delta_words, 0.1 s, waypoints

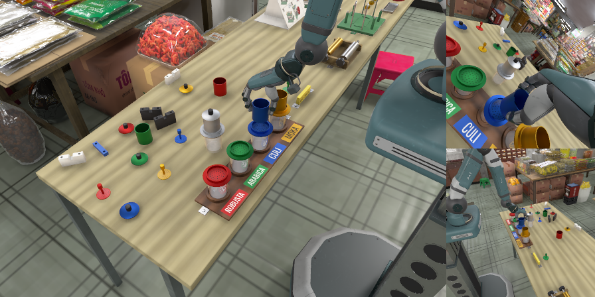R 77 624 772, -2 100 1, -90 -2 43, 42, tips 16 14 124, 24 72 125, 6 72 125. Base. Camera 775, -3 71 70, 100 5 0

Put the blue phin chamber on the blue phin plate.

R right 2 down 6 near 13 ccw 1 close 14t499512498i499494499m500495499 B500500500
